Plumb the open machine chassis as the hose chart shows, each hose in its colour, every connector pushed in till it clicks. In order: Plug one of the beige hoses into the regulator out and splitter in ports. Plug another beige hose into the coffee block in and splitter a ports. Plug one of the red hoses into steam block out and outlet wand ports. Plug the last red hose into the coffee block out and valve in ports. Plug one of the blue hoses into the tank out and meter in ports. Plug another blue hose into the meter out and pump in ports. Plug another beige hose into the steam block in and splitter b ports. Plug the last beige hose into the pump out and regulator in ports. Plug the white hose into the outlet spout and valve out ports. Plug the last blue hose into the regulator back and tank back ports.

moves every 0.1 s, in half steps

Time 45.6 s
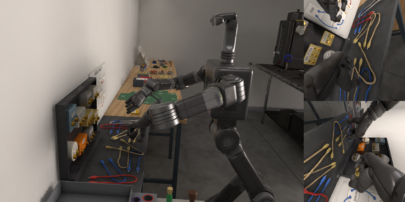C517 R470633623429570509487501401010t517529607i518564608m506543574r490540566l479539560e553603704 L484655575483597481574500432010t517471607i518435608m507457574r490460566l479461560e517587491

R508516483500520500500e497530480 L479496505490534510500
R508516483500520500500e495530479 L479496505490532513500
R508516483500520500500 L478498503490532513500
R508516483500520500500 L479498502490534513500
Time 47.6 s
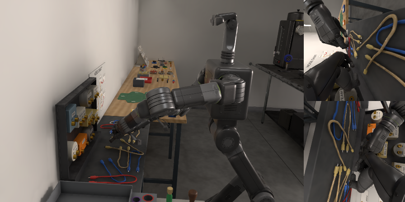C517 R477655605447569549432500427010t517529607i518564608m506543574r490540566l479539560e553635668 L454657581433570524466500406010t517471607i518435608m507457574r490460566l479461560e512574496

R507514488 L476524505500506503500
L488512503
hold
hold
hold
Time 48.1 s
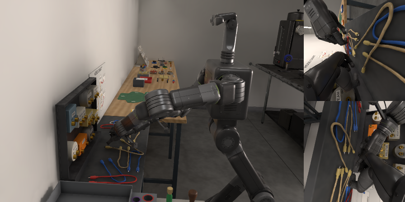C517 R478657604447569549432500427010t517529607i518564608m506543574r490540566l479539560e554636667 L451659581433570525465500406010t517471607i518435608m507457574r490460566l479461560e511577499

hold
R502498501
R500500503
hold
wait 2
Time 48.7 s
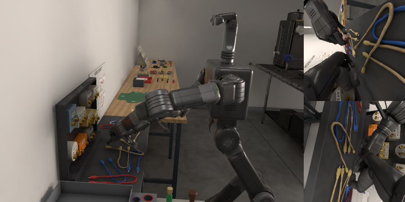C517 R478657604447569549432500427010t517529607i518564608m506543574r490540566l479539560e554636667 L451659581433570525465500406010t517471607i518435608m507457574r490460566l479461560e511577499

L500518507500498500500
R502498501 L496536515500496500500
L496546515500494500500
L498540509499494502500
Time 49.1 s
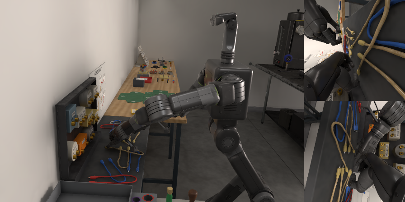C517 R478657604447569549432500427010t517529607i518564608m506543574r490540566l479539560e554636667 L450667584432570523468500405010t517471607i518435608m507457574r490460566l479461560e511583502

L500532503499494502500
L503524500
L503516500
L503512500
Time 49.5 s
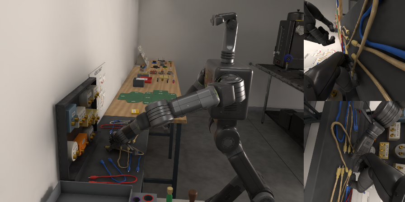C517 R478657604447569549432500427010t517529607i518564608m506543574r490540566l479539560e554636667 L450671584431569522470500405010t517471606i518436607m507457574r490460566l479461560e512588503

L502510501t501500500
hold
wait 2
Lt501495500i500504501
hold
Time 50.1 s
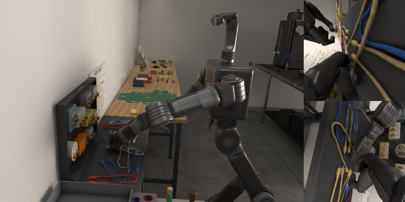C517 R478657604447569549432500427010t517529607i518564608m506543574r490540566l479539560e554636667 L450671584431569522470500405008t516470606i518436607m507457574r490460566l479461560e512589503

hold
Li501504501
hold
Lt501498501i501504501
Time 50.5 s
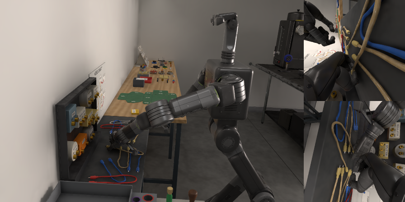C517 R478657605447569549432500427010t517529607i518564608m506543574r490540566l479539560e554636667 L450671585431569522470500405003t517466606i518439607m507457574r490460566l479461560e512589503

Li500505500
Lt500498500
Lt500498500i500505500
Lt501498500
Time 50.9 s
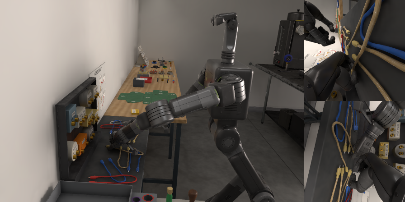C517 R478657604447569549432500427010t517529607i518564608m506543574r490540566l479539560e554636667 L450671585431569522470500405000t517464606i518442607m507457574r490460566l479461560e512589503

Lt501502500i500500501
Lt501497497i501504498m500500498r500500499l500500499
Lt502491494i502510494m500500497r500500497l500500497
Lt502486492i503513492m500500497
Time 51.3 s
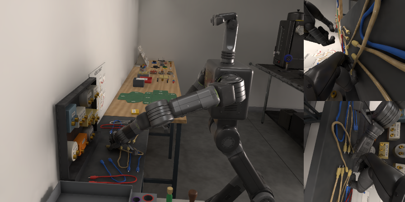C517 R478657605447569549432500427010t517529607i518564608m506543574r490540566l479539560e554636667 L450671584431569522470500405000t517462604i519444606m507457573r490460565l479461558e512589503

R492496497 L500496487500498500500i502512494m500500497r500500497l501500497
R477494491500498500500 L495474476t502489495m500500497r500500497
R459494485500494500500 L487462458500494500500m500500497r500500497l501499498
R447496481500490500500 L479466435500490500500t502494499i500506498m500500497r500500497l500500498
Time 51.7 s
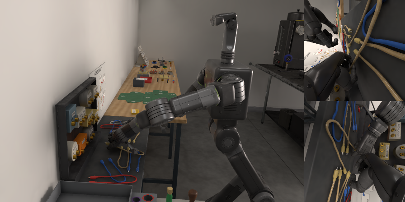C517 R473657603446569548433500425010t517529607i518564608m506543574r490540566l479539560e551635666 L448667580431569520472500404000t518458603i521448605m507457569r490460561l479461555e513585500

R449504485500488500500 L479482425500490500500t501498500i499503500m500500497r500500497l500500498
R459514492500490500500 L481490431500492500500t501496499i499505498m500500497l500500498
R475516497 L486496455i500505498m500500497r500499498l500499498
Lt501495498i501506497
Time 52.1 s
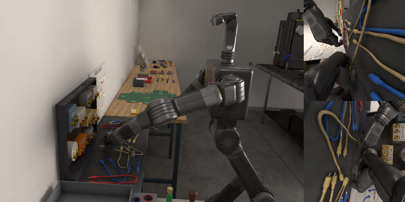C517 R464659600444569545438501422010t517529607i518564608m506543574r490540566l479539560e546633664 L444665566430570516477500403000t517458604i519448607m507457565r491460558l479460553e515582493

L500498497t501496498i501505497m500499498l500499499
Lt501495498r499499499l500499499
Lm500499499
R502500501 Lr499499499l500499499
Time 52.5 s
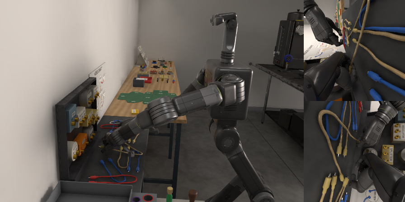C517 R464659600444569545438501421010t517529607i518564608m506543574r490540566l479539560e546633664 L444665566430570516477500403000t517458605i519448607m507456563r490459557l478459551e515582493

Lr500498499
L503498502
hold
L503498502
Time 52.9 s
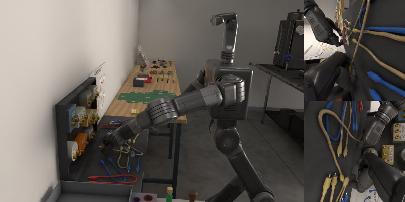C517 R464659600444569545438501421010t517529607i518564608m506543574r490540566l479539560e546633664 L444665566430570516477500403000t517458605i519448607m507455563r490457556l478458551e515582493

Lt501494497i501507496
Lt502492496i502508495
L502498501t502491495i502510494
L503500502t501495498i501506497
L512504514
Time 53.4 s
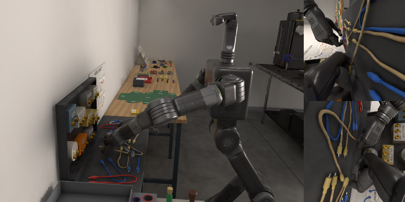C517 R464659600444569545438501421010t517529607i518564608m506543574r490540566l479539560e546633664 L444666566430570516477500403000t517458605i519449607m507455563r490457556l478458551e515583493

L521510525
L523518527
L517524520t502493497i502507496
L510518510t502492496i502508495
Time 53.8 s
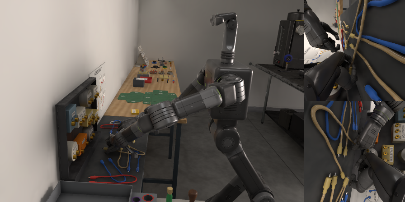C517 R464659600444569545438501421010t517529607i518564608m506543574r490540566l479539560e546633664 L448670571430570516477500403000t517458605i522449607m507455563r490457556l478458551e515587494

Lt502490495i501510494
Lt502492495i499508495
Lt503490495i502510494
Lt503488494i502511493
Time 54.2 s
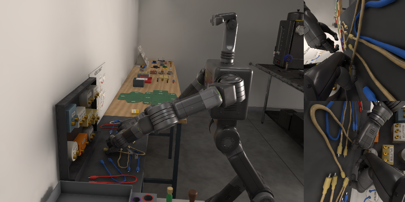C517 R464659600444569545438501421010t517529607i518564608m506543574r490540566l479539560e546633664 L448670571430570516477500403000t516458606i520449608m507455563r490457556l478458551e516588494

Lt502492496i501508495m500500501r500500501l500500501
Lt500506504i498493502m500501505r500501502l500500503
Lt498523507i495476505m500501506r500502505l501502506
Lt497528507i496470506m500502508r500502508
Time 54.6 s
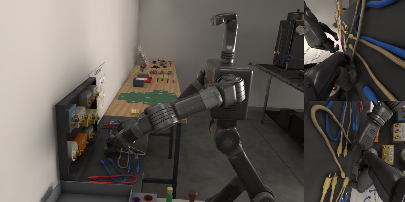C517 R464659600444569545438501421010t517529607i518564608m506543574r490540566l479539560e546633664 L448670571430570517477500403010t515471611i517434612m507457568r490459560l478460555e516588494

Li496473503m499500506l500501503
L502500501t499516500i497481500m499499505r500501505l500500502
Lt500511499i498488499r500500502l500500502
Lt500508499m500500501r500500501
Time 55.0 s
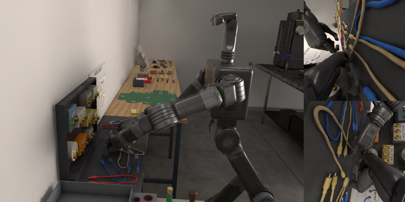C517 R464659600444569545438501421010t517529607i518564608m506543574r490540566l479539560e546633664 L448670571430570516477500403044t513492612i514410613m506456574r490460566l478460558e516588494

L503488500t501504499i500501500
L504466501t503502500i501506501
L506448499t502497501i501508501l500501501
L511444498t501495501
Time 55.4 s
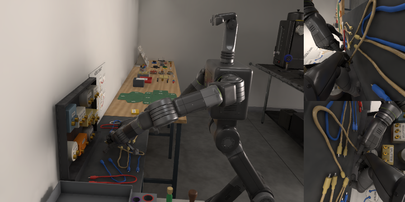C517 R464659600444569545438501421010t517529607i518564608m506543574r490540566l479539560e546633664 L449663571430570516477500403041t515492612i515416613m506456574r490460566l478461559e515583492

L512458497l501501501
L508478499
hold
hold
hold
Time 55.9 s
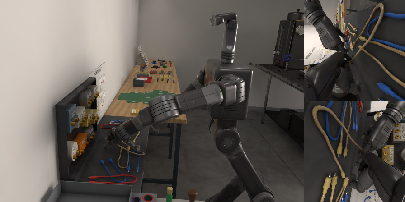C517 R464659600444569545438501421010t517529607i518564608m506543574r490540566l479539560e546633664 L450660570430570516477500403037t515489613i515418614m506457574r490460566l479461560e516579490

hold
L504502505t500504506i500495508
L503508510t500508511i500490512
L503516512500502500500t498510510i500489509
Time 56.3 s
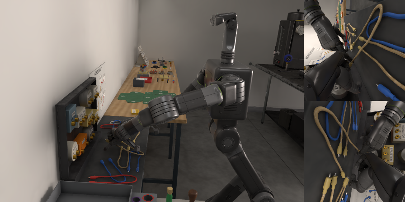C517 R464659600444569545438501421010t517529607i518564608m506543574r490540566l479539560e546633664 L450661571430570516477500403048t515495621i515408624m506457574r490460566l479461560e515580491

L502518514t502508505
L502518514
L503518512
L503514512t498501500
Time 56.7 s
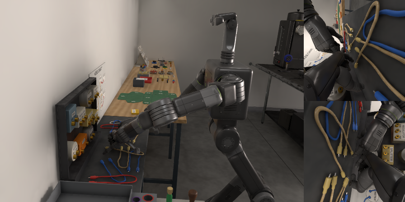C517 R464659600444569545438501421010t517529607i518564608m506543574r490540566l479539560e546633664 L450665574430570517476500403056t517501624i515405625m506457574r490460566l479461560e515584493

L504512511t498501500
L502508507
L502498501
L502482501
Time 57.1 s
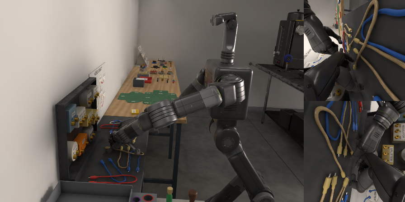C517 R464659600444569545438501421010t517529607i518564608m506543574r490540566l479539560e546633664 L451666575430570517476500403056t515502624i515405625m506457574r490460566l479461560e515586494

L503468500
L504460501
L507462500
L504472501
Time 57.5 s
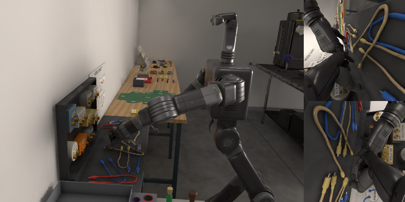C517 R464659601443569545438500422009t517529607i518564607m506543574r490540566l479539560e546633664 L451660575430570517477500403055t515502624i516407626m506457574r490460566l479461560e515580493

L502484504
Li499497499
Ri500502501 Li499496499
Li499495499
R510500497 L504496508t500494500i499503498
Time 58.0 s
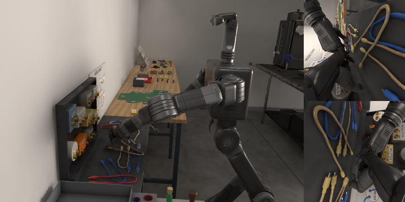C517 R464659601443570544438500422009t517529607i518564608m506543574r490540566l479539560e547633664 L451659574430569517476500403055t515502624i516407626m506457574r490460566l479461560e514579492

R520500497i500502500 L503498510502502501500t500491496i499509489
R532500497 L503500512500504500500t500488489i499510485
R539500494e513506510 L505502516501506498500t501488484i501507485
R538498496500500500500i500503500 L507502518501506498500t501491487i501507492
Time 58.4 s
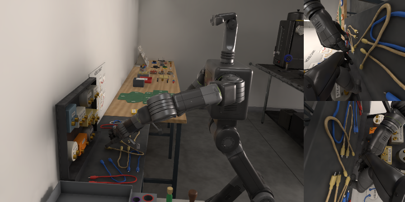C517 R469659600443570544438500421010t517529607i518564608m506543574r490540566l479539560e549634666 L451660576431569519474500404033t516488614i515422611m506457574r490460566l479461560e514579494

R533498499 L505502514500508500500t501489493i502509497
R526498499i500499500 L503500510500508500500t501490497i501509499
R514498501 L503500510500508500500t501489499
L503502510500508500500i501505500
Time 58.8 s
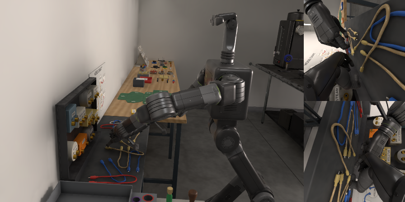C517 R474659600444570544438500421010t517529607i518565608m506543574r490540566l479539560e551635667 L452660579432570523468501405014t517473607i517432608m506457574r490460566l479461560e513579496

L503502510500508500500t500502499i501504498r500500499l500500499
L503502510500506500500t500505500i500502500r499500500l500499500
L503502512500504500500t501500500r500500501
L504500511t500497500r500500501
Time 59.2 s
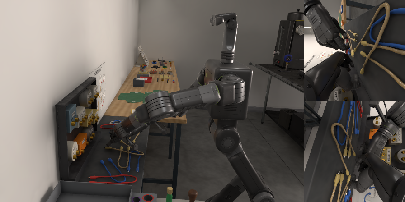C517 R474659600444570545438500421010t517529607i518565608m506543574r490540566l479539560e551635667 L452661581433570526464501407014t518474607i517435608m506457574r490460566l479460560e512579498

Lt500495500
L502498501t500496498i501506498m500500499r500500499l500500499
Lt500499500i500501500m500500501l500501500
Lt500497499i500503499m500499500l500501499
L500500500t500501501i500498501m500500501l501500500
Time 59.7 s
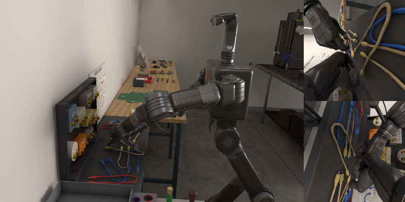C517 R474659600444570544438500421010t517529607i518565608m506543574r490540566l479539560e551635667 L452661582433570526464501407008t517470606i518437607m506457574r490460566l478461559e512579499

L496516502
L492532501499500502500l500500501
L494536501
L499530502
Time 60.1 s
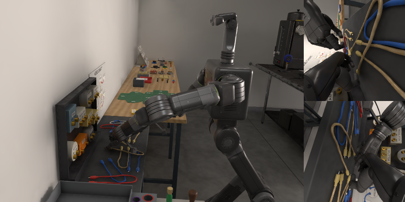C517 R474659600444570544438500421010t517529607i518565608m506543574r490540566l479539560e551635667 L450667582433570526464500407010t517471606i518436608m506457574r490460566l479461560e512584501

L502522501
L502514501
hold
hold
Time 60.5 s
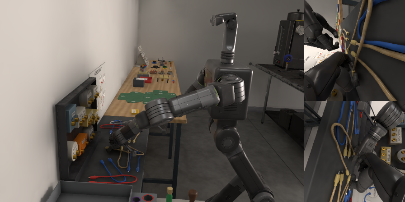C517 R474659600444570544438500421010t517529607i518565608m506543574r490540566l479539560e551635667 L450670582433569526464500407010t517471606i518436608m506457574r490460566l478461560e512587502

hold
Lt500495500i500505500
hold
Li500505500
Lt500498500i501505500
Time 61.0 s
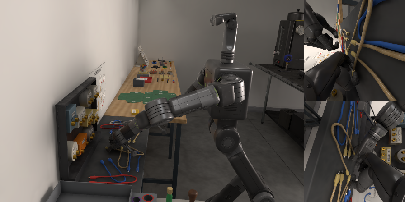C517 R474659600444570544438500421010t517529607i518565608m506543574r490540566l479539560e551635667 L450670582433569526464500407003t518467607i518440608m506457574r490460566l478461560e512587502

Lt500498500i501505500
Lt500498500i501506500
Lt500497500i500506500
Lt501497497i501505496m500500499l500500499
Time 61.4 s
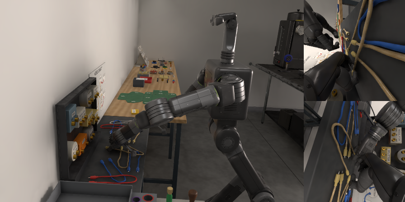C517 R474659600444570544438500421010t517529607i518565608m506543574r490540566l479539560e551635667 L450670582433569526464500407000t517465607i519445609m506457574r490460566l478461560e512587502

Lt501488493i502512492m500500497r500500497l501500497
Lm500500497
R496494502500502500500 L501490496t501493497i501507496m500500497r500500497l501499497
R487488508500506500500 L497476488500496500500t501493497i500507496m500500497r500500497l501499497
